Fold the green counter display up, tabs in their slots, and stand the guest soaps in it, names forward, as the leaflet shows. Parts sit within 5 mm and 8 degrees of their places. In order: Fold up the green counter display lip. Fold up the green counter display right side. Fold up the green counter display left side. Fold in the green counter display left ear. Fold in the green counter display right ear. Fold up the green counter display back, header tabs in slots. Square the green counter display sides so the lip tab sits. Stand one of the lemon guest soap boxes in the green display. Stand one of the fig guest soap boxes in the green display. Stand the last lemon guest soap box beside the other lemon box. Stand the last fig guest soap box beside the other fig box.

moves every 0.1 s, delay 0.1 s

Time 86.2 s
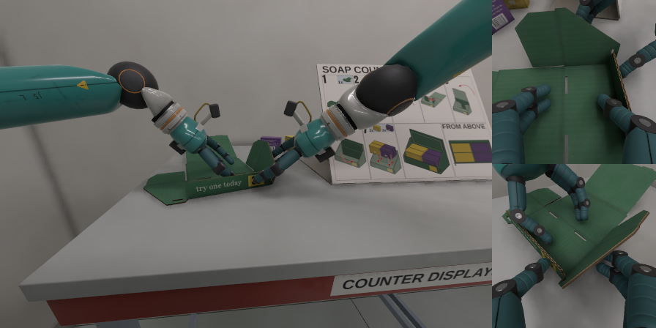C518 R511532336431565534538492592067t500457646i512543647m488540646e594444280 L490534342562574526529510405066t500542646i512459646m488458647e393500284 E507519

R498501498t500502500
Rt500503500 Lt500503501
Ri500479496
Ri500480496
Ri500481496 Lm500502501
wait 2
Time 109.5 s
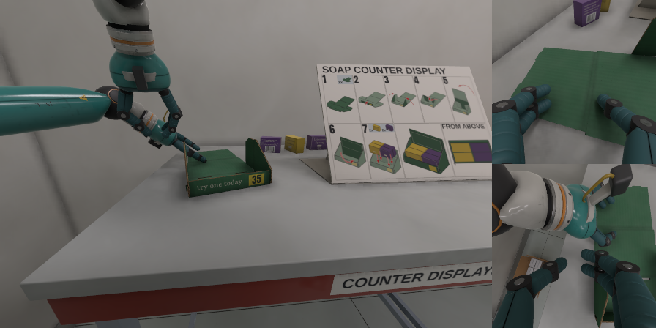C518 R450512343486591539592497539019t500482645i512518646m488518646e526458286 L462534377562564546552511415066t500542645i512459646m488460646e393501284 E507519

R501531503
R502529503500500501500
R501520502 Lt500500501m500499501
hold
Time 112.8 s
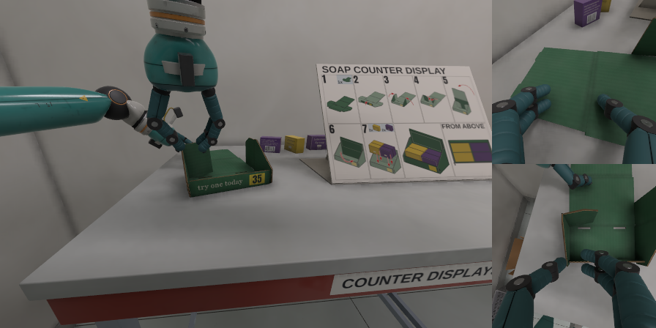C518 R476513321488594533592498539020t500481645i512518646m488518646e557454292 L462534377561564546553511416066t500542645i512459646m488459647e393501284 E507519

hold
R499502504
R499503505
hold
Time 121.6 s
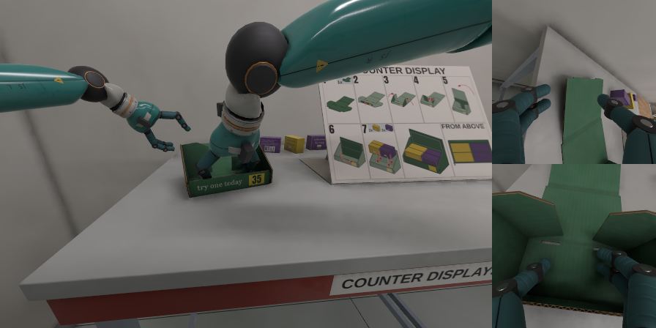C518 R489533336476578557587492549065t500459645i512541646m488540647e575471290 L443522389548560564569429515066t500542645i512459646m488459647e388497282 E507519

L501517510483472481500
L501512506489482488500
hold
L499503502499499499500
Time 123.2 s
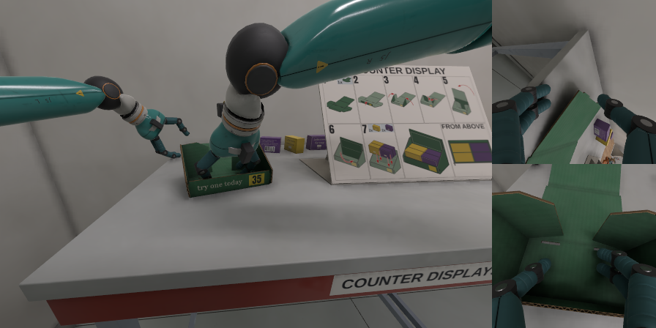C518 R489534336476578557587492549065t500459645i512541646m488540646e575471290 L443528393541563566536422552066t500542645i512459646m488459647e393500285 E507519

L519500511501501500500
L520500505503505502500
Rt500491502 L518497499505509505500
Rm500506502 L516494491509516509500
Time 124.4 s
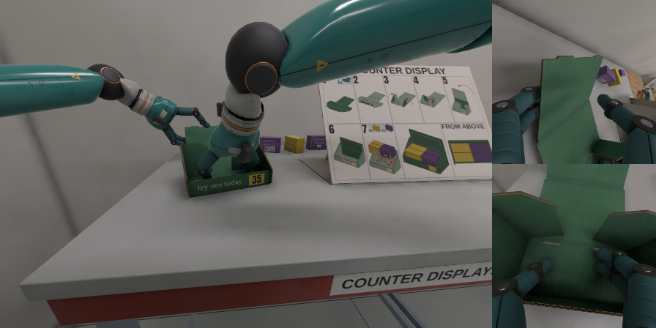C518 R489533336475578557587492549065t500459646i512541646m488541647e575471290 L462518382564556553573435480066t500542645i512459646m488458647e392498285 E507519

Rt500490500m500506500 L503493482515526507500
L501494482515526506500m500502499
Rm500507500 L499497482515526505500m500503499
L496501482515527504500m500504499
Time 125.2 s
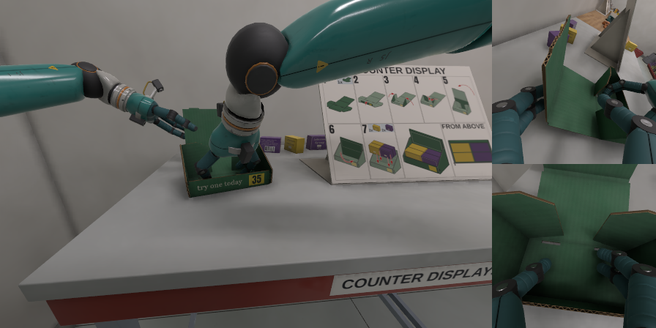C518 R489534336475578557587492549065t500459645i512541646m488541646e575471290 L461514364585550517535471411068t500542645i512458647m488455646e392500284 E507519

L498503497503506501500m500509500
Lm500510500
Rt500492501m500506502 Li500502500m500510500
Rm500505502 L500503502498498500500m500511499
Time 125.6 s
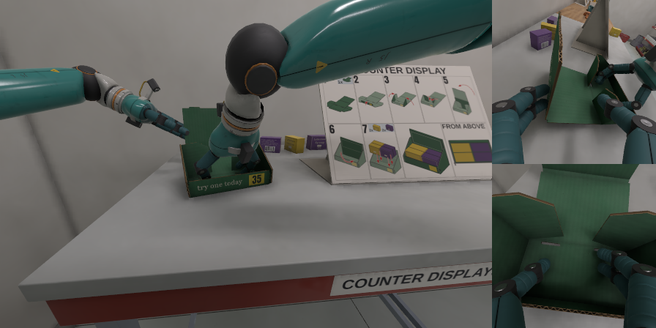C518 R489534336475578557587492549067t500457645i512541646m488542646e575471290 L460515361586550508521479405068t500542645i512458647m488456647e393500285 E507519

Rt500493501 L502506509492490500500i500501500
L504510516486481500500m500512499
L506512519483476499500
L507513519483475499500
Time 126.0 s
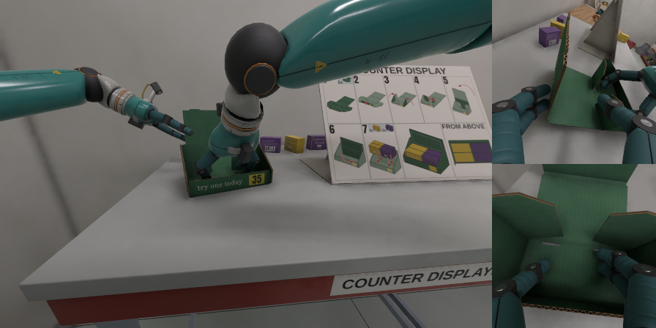C518 R489533336476578557587491548067t500458645i512541646m488542647e575471290 L461516364585551515534470411066t500542645i512459647m488459646e393500284 E507519

Rt500493501 L507515516483475497500
Rt500494501m500504501 L506517511484475496500m500506500e496508493
L506518505484477495500
L507515500486480494500
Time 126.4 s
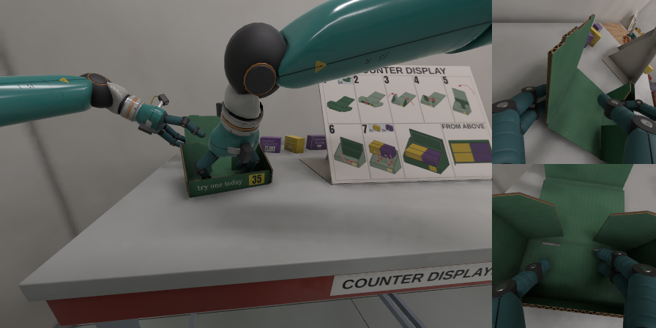C518 R489533336476578557587491548066t500458645i512541646m488542647e575471290 L463522371578554532560450437065t500542645i512459647m488462646e392502283 E507519

L508511492489484495500m500505500
Rm500503501 L509506484492489496500
L508500481496496497500m500503500
L507495482499502498500
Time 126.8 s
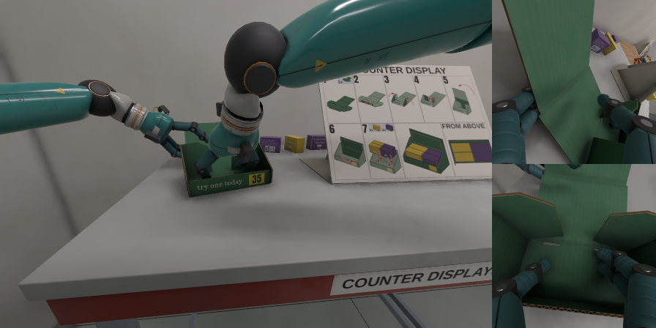C518 R489533336476578557587491548066t500458645i512541646m488542647e575471290 L466526367573555541568438461064t500542645i512459647m488462646e388504278 E507519

Rt500494501 L505491485502507500500m500500501
Rt500495501 L504490486505511500500m500499500
Rm500502501 L503490485506515500500i500504500m500498500
L502489487506516501500m500497500
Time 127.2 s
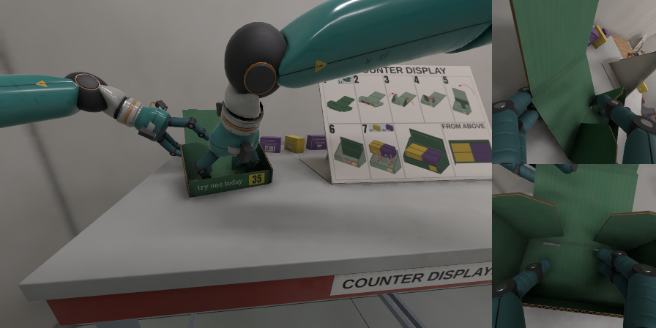C518 R489533336476578557587492548066t500458645i512541646m488542647e575471290 L468523360577553536564439454066t500542645i512456646m488463647e385503275 E507519

L501493493504511501500i500505500m500496500
Rm500501500 Li500505501m500497500
Li500506500
hold
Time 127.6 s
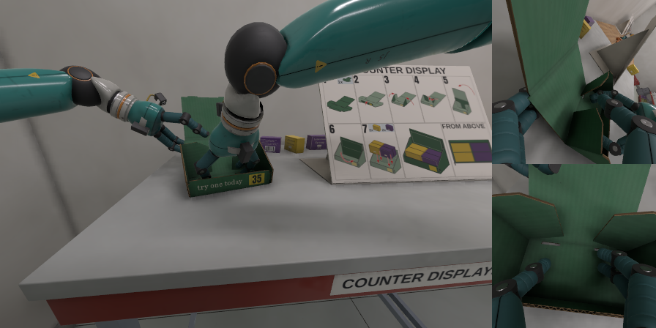C518 R489533336476578557587492548066t500458645i512541646m488542647e575471290 L469519355581552527556442441067t500542645i512457646m488460647e385503276 E507519

L500501501501503500500t500504500i500501500m500495499
Rm500500501 L496500495507514499500t500513500i500490501m500487500
L491499488513526498500t500521500i500478501m500479500
L489499484517532497500t500527500i500469499m500479501
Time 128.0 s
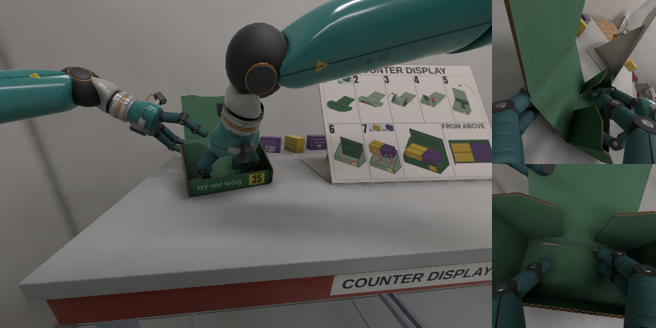C518 R489533337475578557587492549066t500458645i512541646m488542646e575471290 L468519354584550522550445434074t500546645i512455647m488455647e386504276 E507519

Rm500500501 L490500484518532497500t500526498i500467494m500476498
L494505485517523500500t500526492i500462483m500472491
Rt500496501m500499501 L498510486517514502500t500526486i500462473m500469485
L499513485517510502500t500525482i500466468m500471483
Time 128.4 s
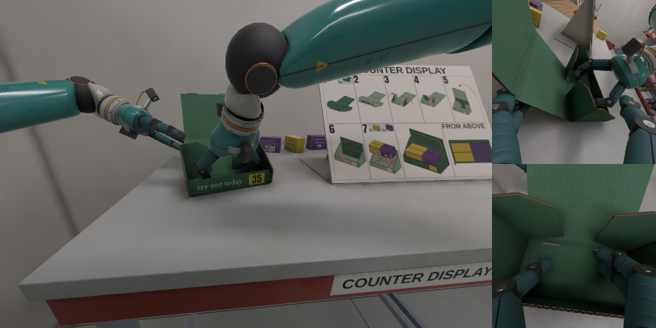C518 R489533336475578557587492549066t500458645i512541646m488542646e575471290 L464519346589545496515463408126t500578644i512414641m488426645e390506278 E507519

L500513486516508502500t500518485i500478474
L503514489515504502500
L506514491513500502500t500503497i500493490
Rm500498501 L508516490511498501500i500495493
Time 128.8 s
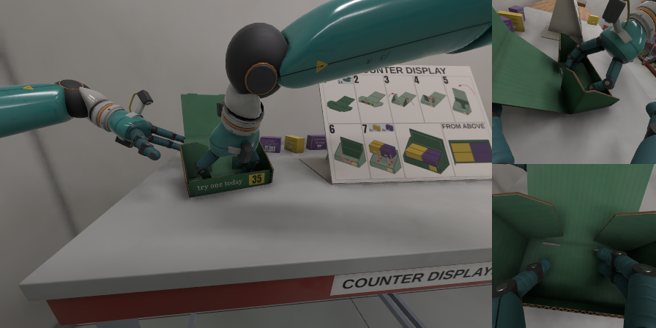C518 R489533336475578557587492549066t500458645i512541646m488542646e575471290 L464524340587549499505487401126t500602626i512387618m488398629e387509273 E507519

L509514491511498501500i500496495
Rm500498502 L508513494510498501500i500498496
L507512496508497501500i500499498
Rm500497502 L506511498506497501500i500500499
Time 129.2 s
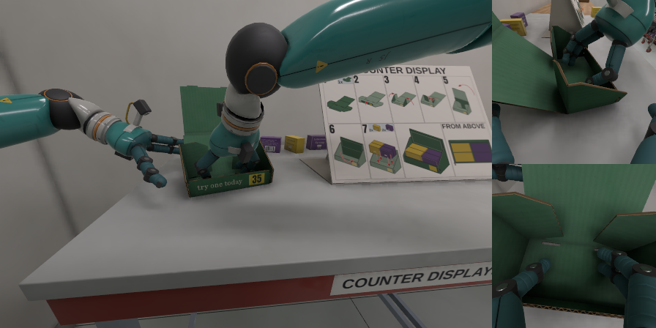C518 R489533337475578557587492549066t500458645i512541646m488542646e575471290 L467529337586549509509504400126t500602626i512388619m488397629e384514265 E507519

L506509500505497501500i500503501
L508506502503495500500i500504503
Rt500497501m500497501 L511504502501492499500i500505503
L512503502499491499500i500506503
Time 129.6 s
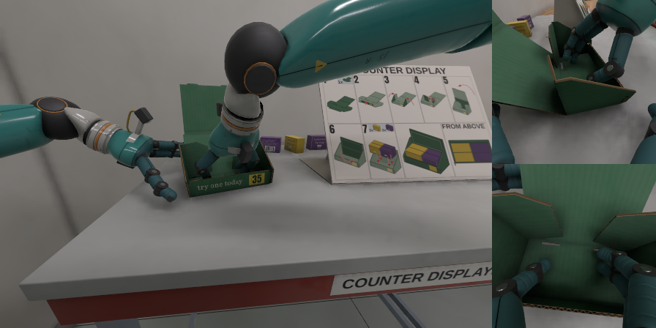C518 R489533337476578558587491548066t500458645i512541646m488542647e575471290 L469532336585549519515512402126t500602626i512389620m488397629e383516261 E507519

Rm500497500 L513503503499491500500i500507503
L513503503499491500500i500505501
L513502502499492499500i500503499
L509502502499495500500i500500496
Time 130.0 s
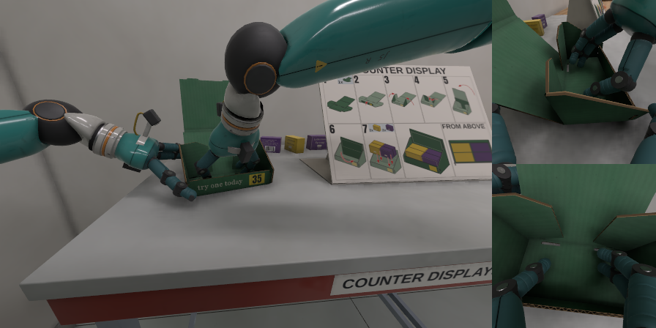C518 R489533337476578557587492548066t500458645i512541646m488542647e575471290 L473533337582548531530511405126t500602626i512394625m488397629e383518259 E507519

Li500499494
Rm500496500 Lt500499500i500498493
Li500497492
L504501501i500506501m500505503
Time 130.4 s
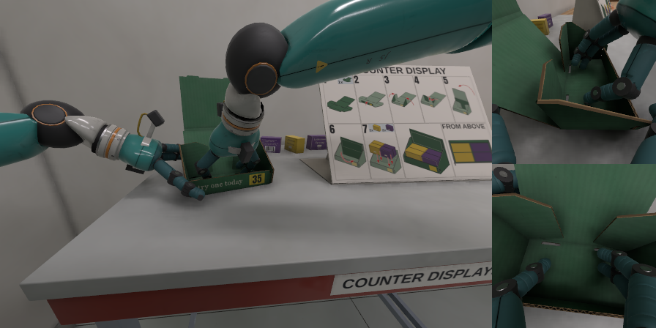C518 R489533337475578557587492549066t500458646i512541646m488542647e575471290 L475533338581548535534511407126t500603625i512392624m488397629e383518258 E507519

Rm500495501 L503500501499499500500i500511507m500506503
L501500500499498500500i500512509m500505503
L501500499499498500500m500505503
L499500499499498500500i500498499m500506503
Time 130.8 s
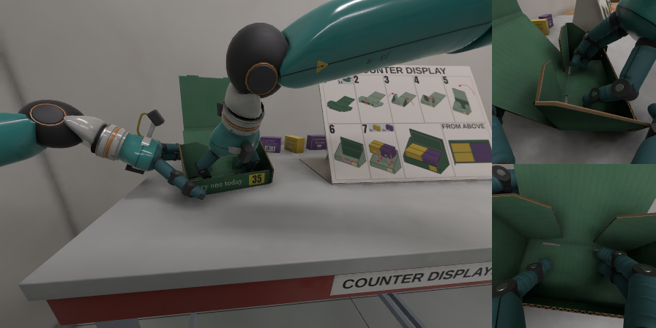C518 R489533337475578557587492549066t500458646i512541646m488542646e575471290 L475533337580547536536510407126t500602626i512399630m488404632e382518258 E507519

Rm500495501 L498500498499498500500i500495497
L498500498m500505503
L498500499499499500500m500505504
L498501499499498500500
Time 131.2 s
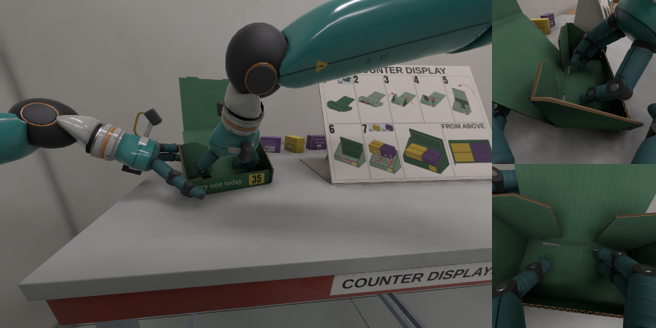C518 R489533337475578557587492549067t500457646i512541646m488541647e575471290 L474533336580548537538509408126t500602626i512397628m488409635e381518257 E507519

Rt500498500 L498501498m500504503
L499501498500499500500m500505504
L499501498500498500500m500505504
Rt500499501 L499500498m500505503
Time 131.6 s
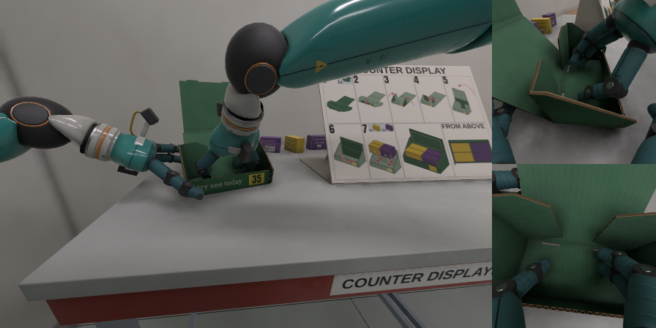C518 R489533337476578558587491548067t500457645i512541646m488541647e575471290 L474532335579548539540508409126t500602626i512397628m488414639e380518255 E507519

L499500499499499500500m500506504
L499501499499498500500m500507504
L500502499500498500500
L500501499500498500500m500506503
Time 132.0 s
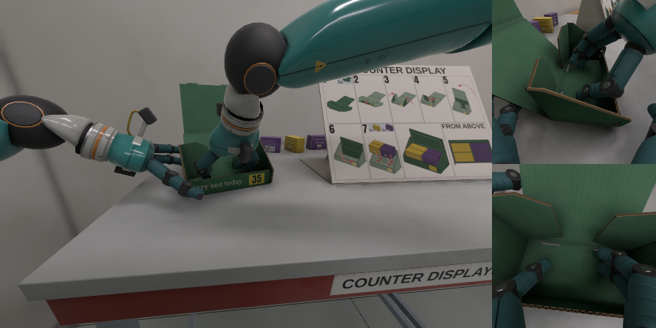C518 R489533337476578558587491548066t500458645i512541646m488542647e575471290 L473532333578548540543507410126t500602626i512397628m488420644e379518254 E507519

Rm500494500 L501501499500498500500m500506502
L501502499500498500500m500506501
L501502498500498500500t500497503i500504503m500504501
Rt500499501 L501501498t500490508i500509507m500510504
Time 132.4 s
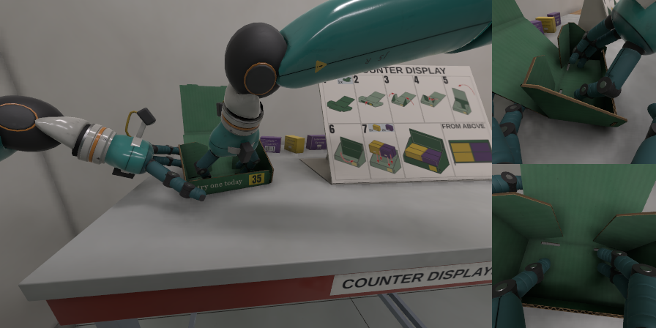C518 R489533337476578557587492548066t500458645i512541646m488542647e575471290 L473532332577548543546507411126t500602626i512397628m488425646e379518252 E507519

L501501498500499500500t500484511i500513510m500517506
L501501498499498500500t500484510i500513510m500519506
L502502498t500485509i500516510m500520505
L502502498t500489506i500513507m500518503
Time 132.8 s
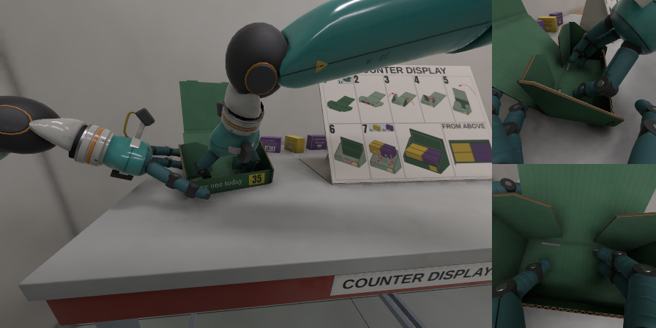C518 R489533337475578557587492549066t500458645i512541646m488542646e575471290 L473532332575548545548506413126t500588635i512405634m488431648e379519251 E507519

Lt500491505i500512506m500517503
Rm500493500 Lt500488506i500515506m500520501
Lt500489505i500514505m500519500
Lt500490504i500514505m500519500
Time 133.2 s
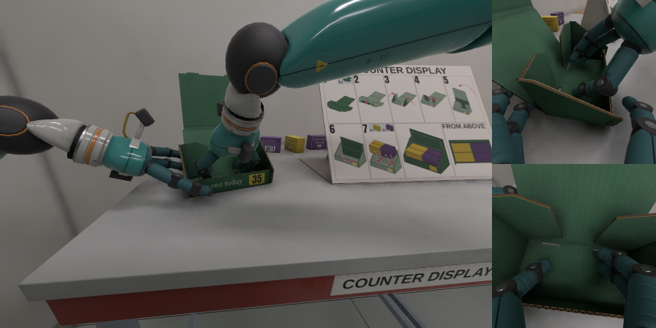C518 R489533337475578557587492549066t500458645i512541646m488542646e575471290 L473533331575548546549506413126t500575643i512416640m488438649e379519251 E507519

Rt500500502m500493501 Lt500489504i500513505m500519499
Lt500481506i500521508m500527497
Lt500482505i500520508m500527497
Rm500492500 Lt500484502i500516505m500526497
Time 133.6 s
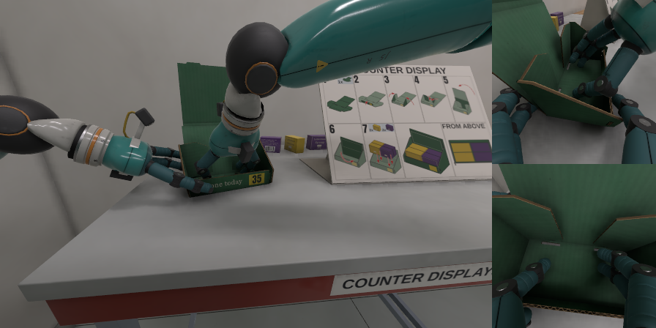C518 R489533336475578557587492549066t500458646i512541646m488542647e575471290 L473532331575547546549507413106t500562648i512431646m488446648e379519251 E507519

Rm500492500 Li500511502m500526498
Lt500489500i500507500m500526498
Rt500499500 Lt500488499i500507499m500528497
Rm500492500 Lt500486499i500506499m500530497
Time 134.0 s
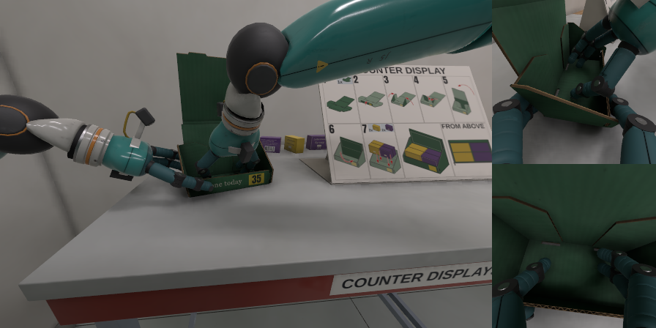C518 R489533337475578557587492549066t500458646i512541646m488542647e575471290 L474532331575547546548507413088t500555649i512449651m488450647e379519251 E507519

Lt500484498i500506498m500532496
hold
L500503500i500504499
hold
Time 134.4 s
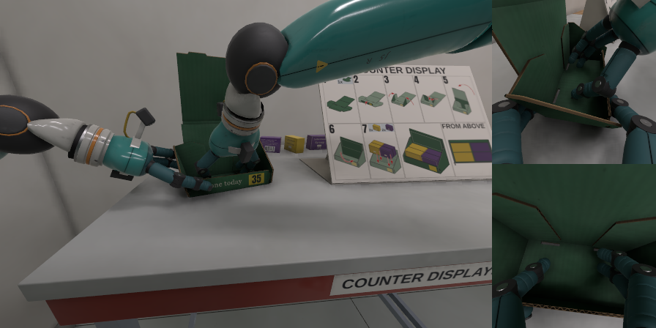C518 R489533337475578557587492549067t500457646i512541646m488541647e575471290 L474532331575548546549507413086t500554647i512451649m488452646e379519251 E507519

hold
R502506497t500504500i500496500m500492500
R503493494t500505500i500495500m500494500
R505478489m500495500
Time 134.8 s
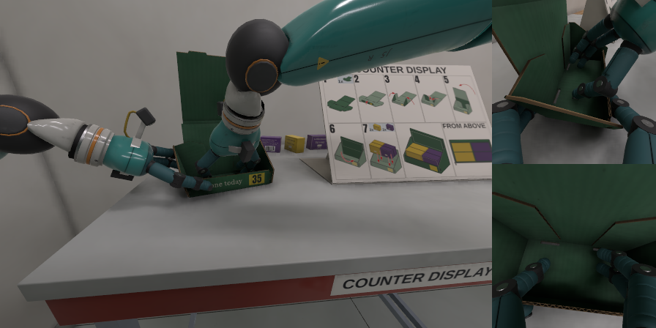C519 R489533335476579556587492548063t500458646i512539646m488538647e576470290 L474532331575547546549507413086t500555647i512452649m488453646e379519251 E507519

R506463484501499500500t500505500i500495500m500495500 Li500502500m500528497
R508457477501498500500t500505500i500495500m500495500
R510452474501498501500t500505500i500495500m500495500
R510448474500497501500t500505500i500495500m500495500e518465490
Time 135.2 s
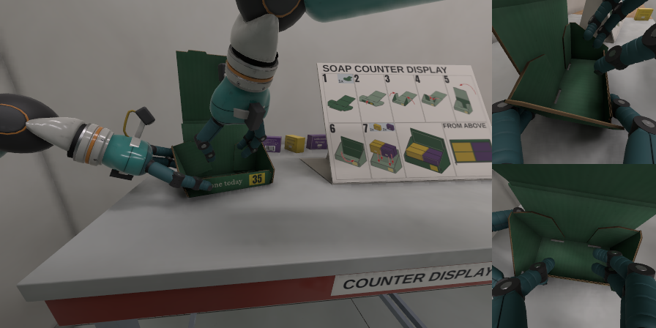C519 R492517328475578557586491550051t500464646i512534647m488532647e580462289 L474532331575548545548507413086t500556647i512452649m488453646e379519251 E507519

R509446477500497501500t500505500i500495500m500495500e517462488
R506443482501497501500t500505500i500495500m500495500
R504442488501497501500t500505500i500495500m500495500
R501441497500497501500t500506500i500495500m500495500
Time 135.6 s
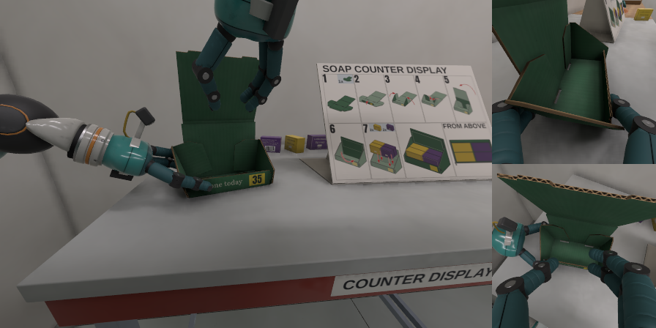C519 R496493319471577557584491553040t500470646i512528647m488527647e587447284 L474532331575547545548507413086t500556647i512452649m488453646e379519250 E507519

R497443506500496501500t500506500i500495500m500495500
R490449520501496502500t500506500i500495500m500495500
R485459532502496502500t500506500i500495500m500495500
R483474540502496502500t500506500i500495500m500495500
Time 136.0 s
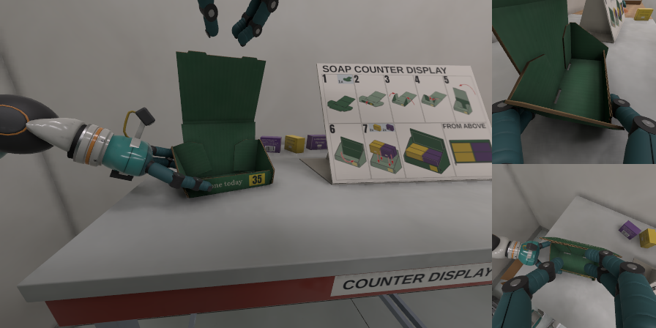C518 R493469323467575557581493558028t500477646i512523647m488521647e587436280 L474532331575548545548507413086t500556647i512452649m488453646e379519251 E507519

R484489541502497502500t500506500i500495500m500495500
R486500539501498501500t500505500i500495500m500495500 Lt500476498i500508499m500533496
R488506534501498501500t500505500i500495500m500495500
R492516521t500505500i500495500m500495500e492507505
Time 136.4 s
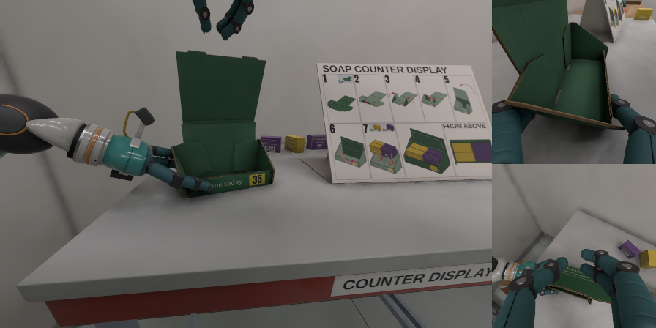C519 R486465341462574556578493562014t500484646i512516647m488515647e577438284 L474532331575548545548507413085t500556646i512454648m488454647e379519250 E507519

R498524507t500505500i500495500m500495500e501509503
R503527495t500505500i500495500m500495500
R506527488t500505500i500495500m500495500
R510523480501500501500t500505500i500495500m500495500
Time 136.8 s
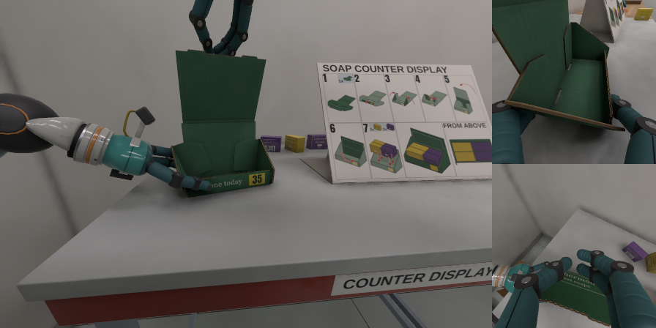C519 R486474342462574556578493562004t500489646i512512647m488510647e578441285 L474532331575548545548507413085t500556646i512454648m488454647e379519251 E507519

R513519473502500501500t500505500i500495500m500495500
R515520471502500501500i500495500
R514525474501500501500t500507497i500495498m500494498
R511532483501500501500t500518490i500486493m500486493
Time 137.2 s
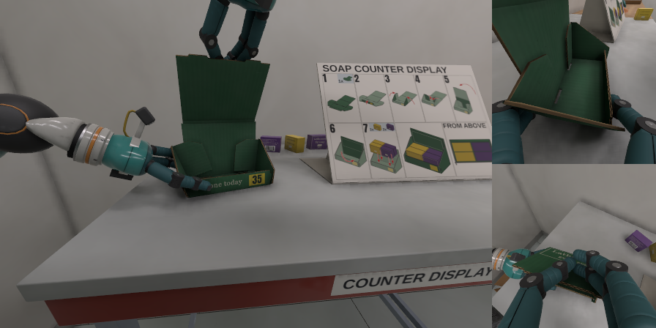C519 R491483331461571558578492562000t500494646i512506647m488505647e587445283 L474532331575548545548507413085t500556646i512454648m488454647e379519251 E507519

R507534494501500501500t500521488i500484492m500483491
R501533507t500527482i500479488m500478487
R496527516t500525482 Lt500475499i500505500m500532495
R496516514t500521486i500483491m500482490
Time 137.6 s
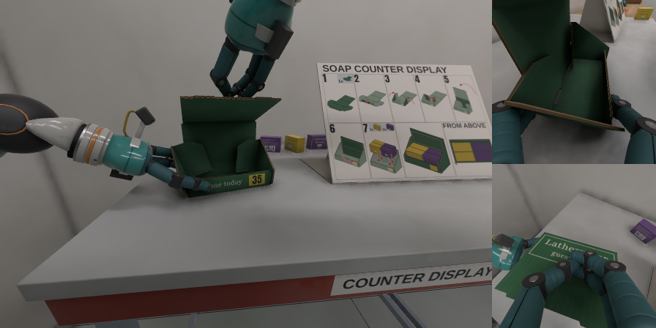C518 R493496330460570559578493562000t500500643i512502645m488501645e591453283 L474532331575548546548507413085t500556646i512454648m488454647e379519251 E507519

R499507506t500518488i500485492m500485492
Rt500520486i500483490m500484491
Rt500518488i500485492m500485492
Rt500512491i500489494m500490495
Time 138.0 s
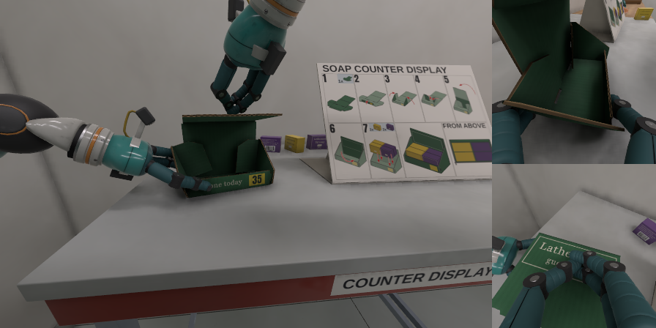C518 R493498332460570559578493562000t500502642i512502644m488499644e590456284 L474532331575548545548507413085t500556646i512454648m488454647e379519251 E507519

Rt500507495i500493497m500494498
Rt500503498i500497499m500498500
R499501502t500499500i500502501m500502502
R495502509501501500500t500497501i500504501m500504502 L499503501499500500500
R492502516502502501500t500497500i500503501m500504501
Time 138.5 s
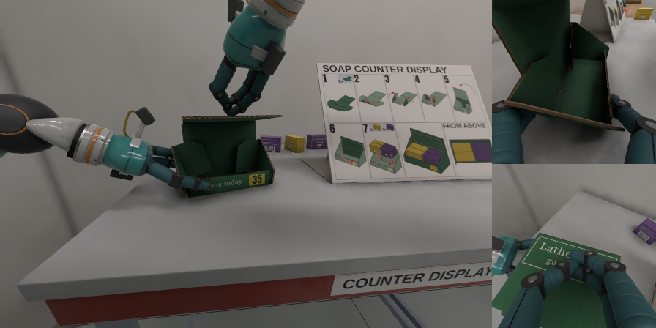C518 R492499333460570559579493561000t500498643i512503645m488500645e590456284 L474532331575548545548507413085t500556646i512454648m488454647e379519251 E507519

R491503518t500497500m500504501
R493505515i500502501
R496507510t500497501m500504502
R498509506m500505503
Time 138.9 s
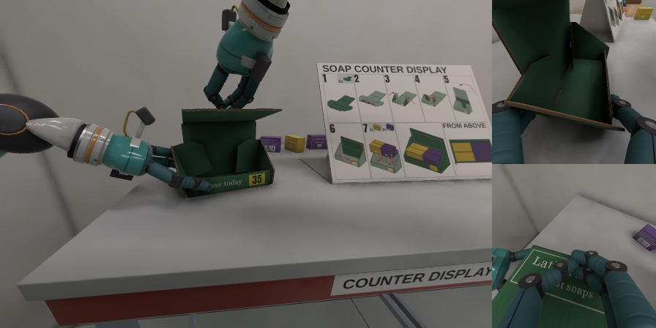C518 R489499339460568561580492560000t500497642i512505646m488501644e586457286 L474532331575548546548507413085t500556646i512454648m488454647e379519251 E507519

R500511503t500497501e498503501
R500512502m500506503e498503501
Rt500497500
R500507501t500497500m500507503
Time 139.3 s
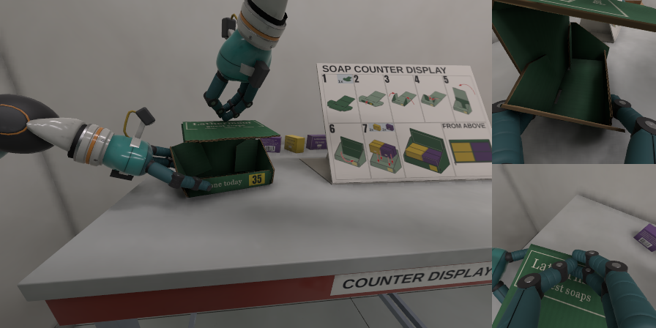C518 R489501340460568561580492560000t500496642i512506646m488500644e585458287 L474532331575548545548507413085t500556645i512454648m488454647e379519251 E507519

hold
Rt500497501m500508504
Rt500497501i500499500m500508504
hold
R500506501t500497501
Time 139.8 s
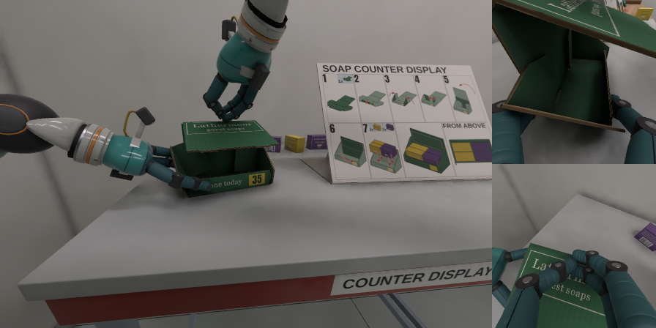C518 R489502340460568561580492560000t500495642i512506646m488500643e585458287 L474532331575548545548507413085t500556645i512454648m488454647e379519251 E507519

R500509501t500497501
R500511500
R501512498i500499499
R504512493t500497501
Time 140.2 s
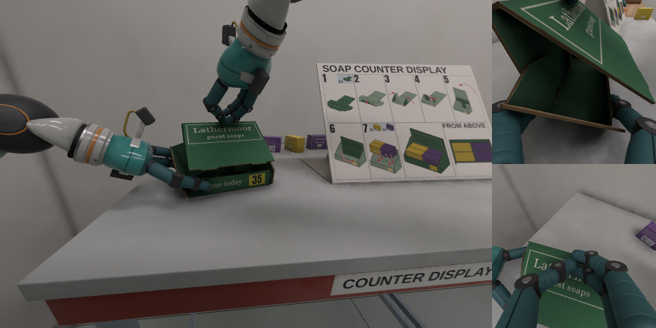C518 R489504339460568561580493560000t500495642i512505646m488500643e585459287 L474532331575548546548507413085t500556645i512454648m488454647e379519251 E507519

R507512487500501500500
R509514483i500499500
R510516481
R510518480t500504498i500496498m500501500
